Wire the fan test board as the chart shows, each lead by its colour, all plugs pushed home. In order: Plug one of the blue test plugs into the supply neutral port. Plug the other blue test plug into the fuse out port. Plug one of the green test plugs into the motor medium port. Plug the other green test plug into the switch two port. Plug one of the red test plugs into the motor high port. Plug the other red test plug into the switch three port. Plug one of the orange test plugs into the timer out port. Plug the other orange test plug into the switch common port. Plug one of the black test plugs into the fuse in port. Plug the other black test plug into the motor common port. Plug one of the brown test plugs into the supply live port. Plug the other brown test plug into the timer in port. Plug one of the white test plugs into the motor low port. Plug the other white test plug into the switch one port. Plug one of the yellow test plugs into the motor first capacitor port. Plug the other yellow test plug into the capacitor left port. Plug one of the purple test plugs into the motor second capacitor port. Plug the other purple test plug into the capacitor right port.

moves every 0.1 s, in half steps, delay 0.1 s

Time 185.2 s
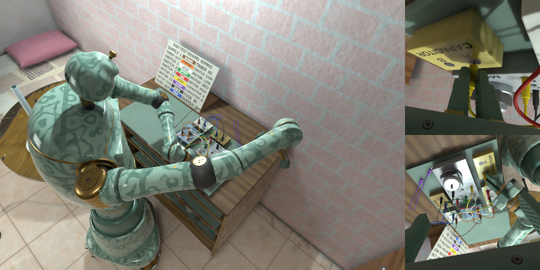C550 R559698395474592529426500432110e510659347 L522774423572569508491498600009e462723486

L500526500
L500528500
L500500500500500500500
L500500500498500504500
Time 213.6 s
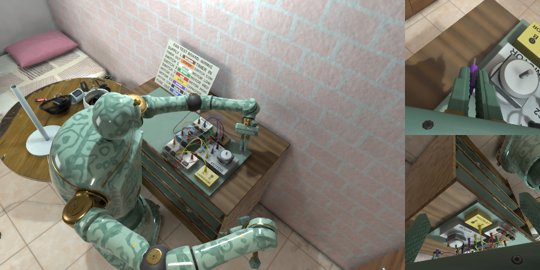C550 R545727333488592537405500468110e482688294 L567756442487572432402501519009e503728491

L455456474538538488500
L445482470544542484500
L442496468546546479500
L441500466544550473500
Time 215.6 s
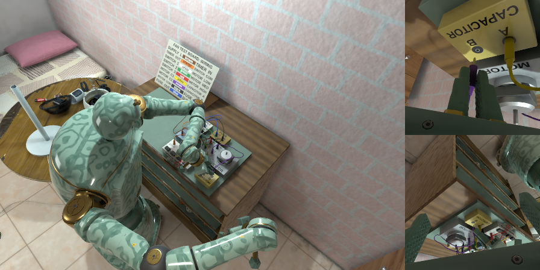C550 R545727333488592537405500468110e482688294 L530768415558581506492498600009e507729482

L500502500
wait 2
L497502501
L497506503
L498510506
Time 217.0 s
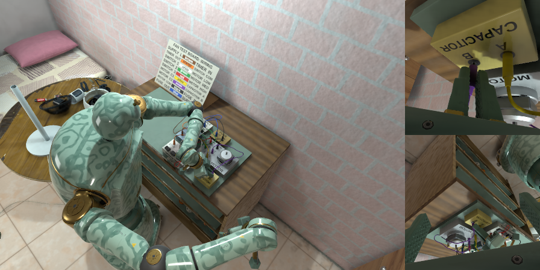C550 R545727333488592537405500468110e482688294 L530773415559581506492498600009e505734483

L497518501
L497520501
L497520501
L497524501
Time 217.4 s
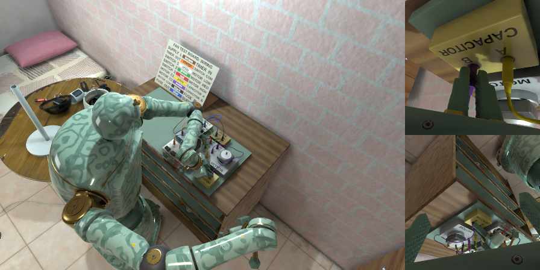C550 R545727333488592537405500468110e482688294 L530775415559580506492498600009e504735483

L502500501500500500500
L500500500500500504500
hold
hold
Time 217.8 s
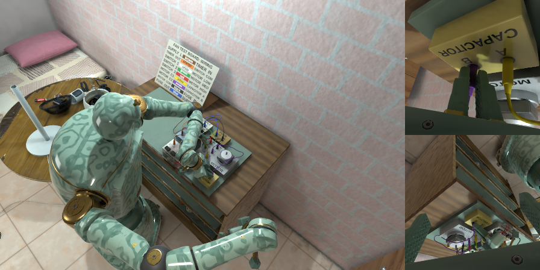C550 R545728333488592537405500468110e482688294 L530775415559580506492498600009e505735483

hold
hold
L498500499499500502510
hold
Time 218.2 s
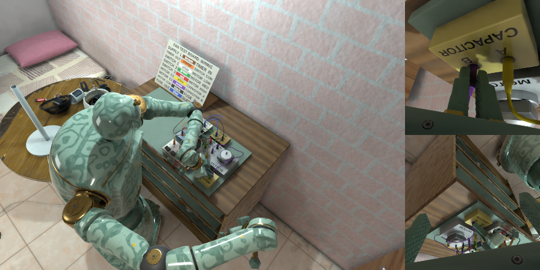C550 R545727333488592537405500468110e482688294 L530775415559581506492498600009e505735483

L497500501499500502500
L493488501
L485472500
L481444498
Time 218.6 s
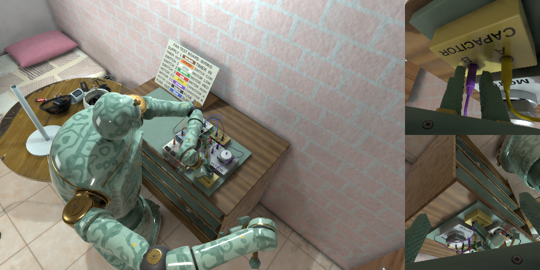C550 R545727333488592537405500468110e482688294 L529774416558581506492499600019e505734483

L477416497500500500540
L484398491501504503540e528394486
L493392482500510504540e522388485
L499402456500522511540e517422477
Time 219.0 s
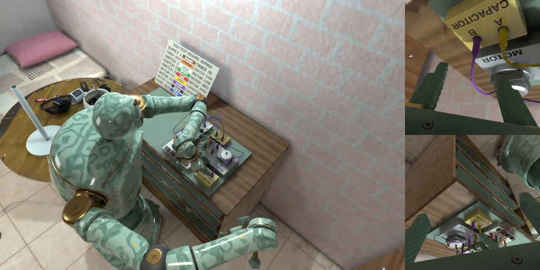C550 R545727333488592537405500468110e482688294 L525756414557582505494499600070e509720481

L505420428501538518539e516468459
L507438407503550523500e516498442
L507448398504556526500e516506428
L501460416504548521500e513506434
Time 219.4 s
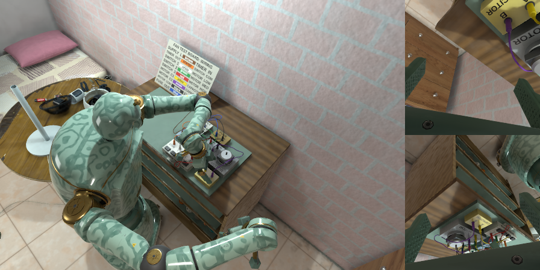C550 R545727333488592537405500468110e482688294 L527741399545589491522498597110e513710473

L499474441503534514500
L500486470501518507500
L501494487
hold
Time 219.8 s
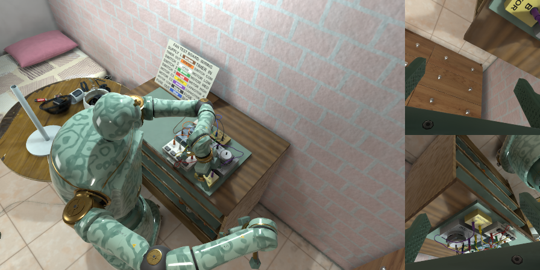C550 R545727333488592537405500468110e482688294 L527736388534593485543499590110e515710463

L497500501500500500500
hold
hold
hold
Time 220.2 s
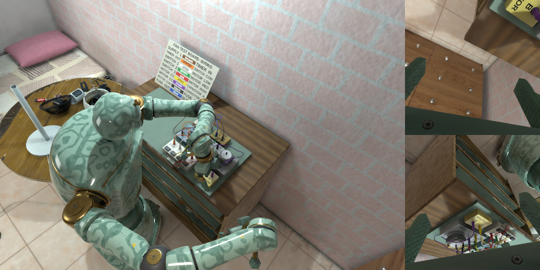C550 R545727333488592537405500468110e482688294 L527736388534593485543499590110e515710462

hold
hold
hold
hold
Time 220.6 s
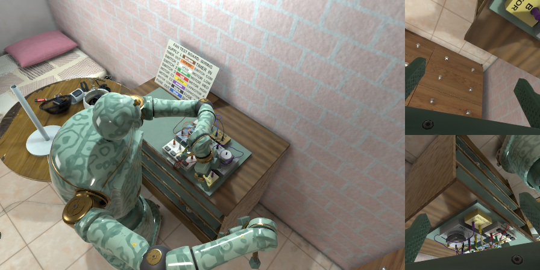C550 R545727333488592537405500468110e482688294 L527736388534593485543499590110e515710462

done
